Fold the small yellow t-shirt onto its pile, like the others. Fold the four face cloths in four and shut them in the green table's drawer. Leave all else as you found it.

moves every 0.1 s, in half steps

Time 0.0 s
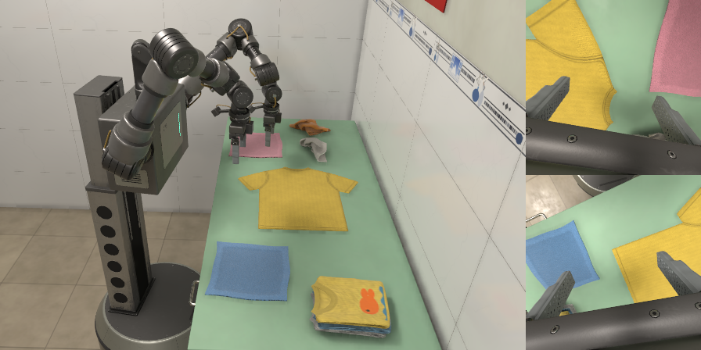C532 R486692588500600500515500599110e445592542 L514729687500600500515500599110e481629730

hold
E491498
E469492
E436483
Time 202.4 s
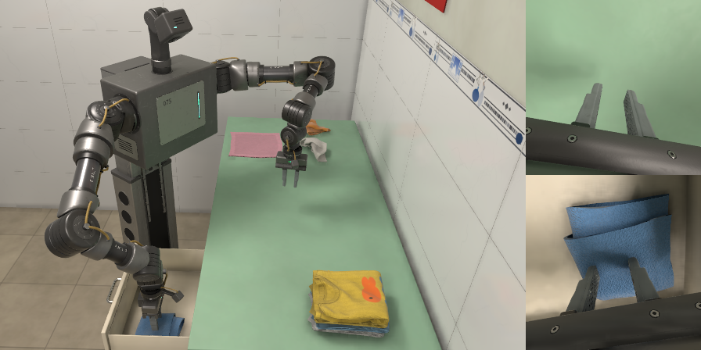C532 R424797495500600500499500400040e389683468 L533735608500600500402500518030e558642656

R500440500
R503432500500500500503
R508420501e499450486
R516408501500500500507
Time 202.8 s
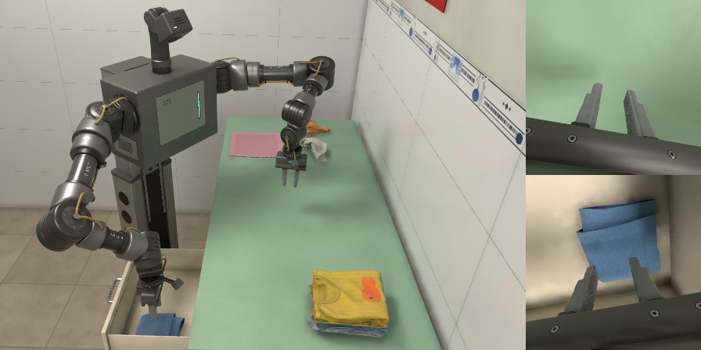C532 R426781495501600500499500400047e386675465 L533735608500600500402500518030e558642656

R517406502
R517404502500500503503
R517406502
R530416507501506502500
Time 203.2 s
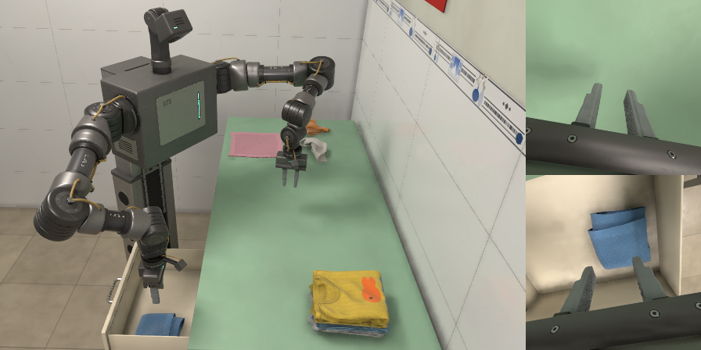C532 R429763496500600500499500400050e388664463 L533735608500600500402500518030e558642656

R553436521500518500500
R574450532500526500504e587470503
R580458537501530502500e600474510
R580458537501532502500e599470516
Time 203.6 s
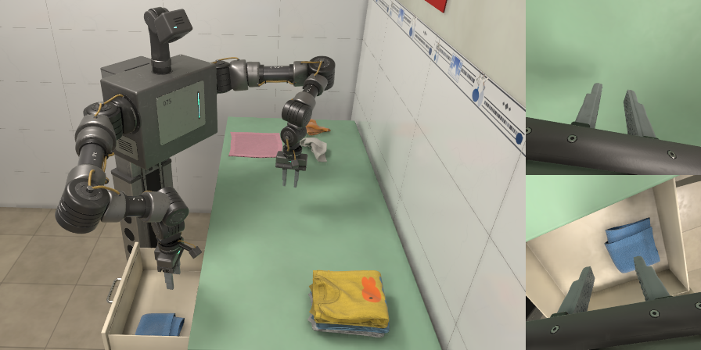C532 R442754501500600500483500402054e401658463 L533735608500600500402500518030e558642656

R578458537500532500500
R579458539500532500504
R577460537500532500500e589460526
R579458536500532500500e590450533 Le499500498
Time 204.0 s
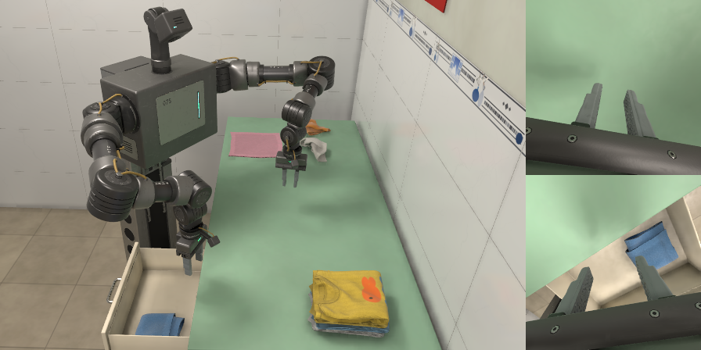C532 R457746508500600500462500407058e418653467 L533735608500600500402500518030e558642656

R581456535500532500500e581452535
R564464529500526500500e562468529
R535482516
R509494506500504500503
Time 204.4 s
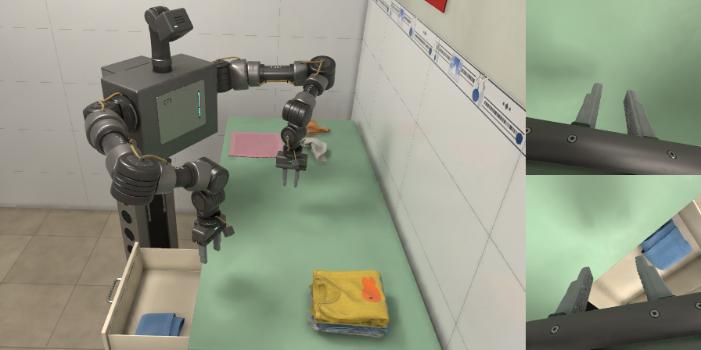C532 R467740513500600500449500414058e430645473 L533735608500600500402500518030e558642656

hold
hold
hold
hold
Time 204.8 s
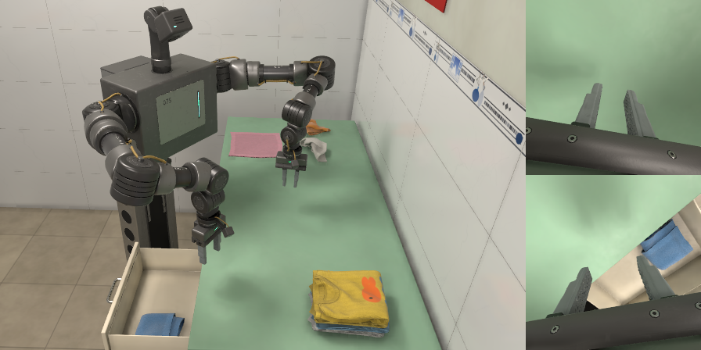C532 R467740513500600500449500414061e430646473 L533735608500600500402500518030e558642656

B500500497
B500500489
B500500475
B500500461
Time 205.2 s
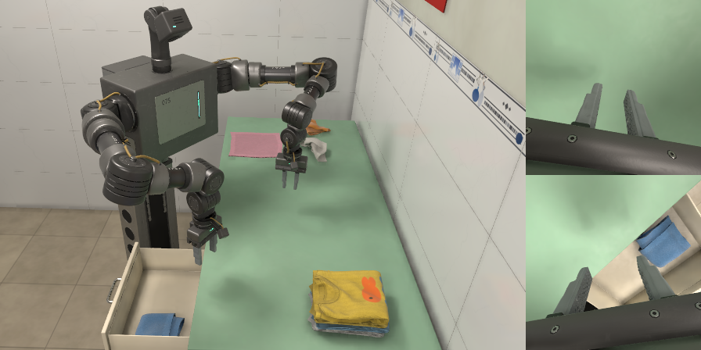C532 R462740511500600500446500416061e426646472 L532735602500600500403500523030e560642652

R498500497 B500500450
L497500497 B500500440
L497500497 B500500431
R497500500 B500500424
